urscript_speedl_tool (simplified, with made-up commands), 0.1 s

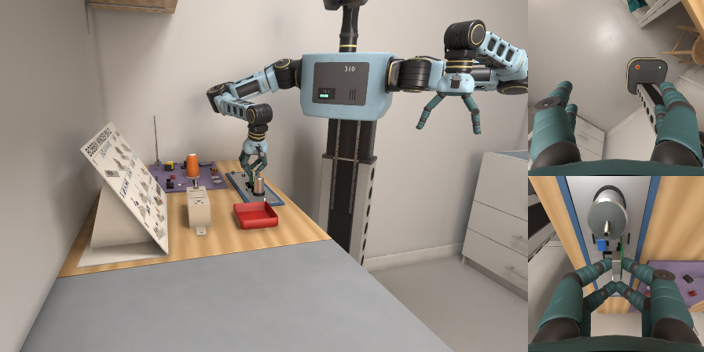R -39 323 1147, -12 94 32, -95 -1 -31, 6, tips 19 -10 130, 19 13 130, -19 5 128, -19 -5 128. L 489 114 864, 0 100 0, -86 0 51, 112, tips 19 66 131, 19 -66 131, -19 -66 131, -19 66 131. Base. Camera 406, 1 29 96, 100 -2 0

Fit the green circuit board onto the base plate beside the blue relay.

right: speedl(in_tool([0.010, -0.005, 0.025, -0.01, -0.01, -0.04]), a=5)
right: rq_move(255)
right: set_thumb([0.000, 0.000, 0.000])
right: set_index([0.000, 0.000, 0.000])
right: set_middle([0.000, 0.000, 0.000])
right: set_ring([0.000, 0.000, 0.000])
left: speedl(in_tool([0.000, 0.000, 0.000, 0.00, 0.00, 0.00]), a=5)
left: rq_move(0)
left: set_thumb([0.000, 0.000, 0.000])
left: set_index([0.000, 0.000, 0.000])
left: set_middle([0.000, 0.000, 0.000])
left: set_ring([0.000, 0.000, 0.000])
set_base([0.000, 0.000, 0.00])
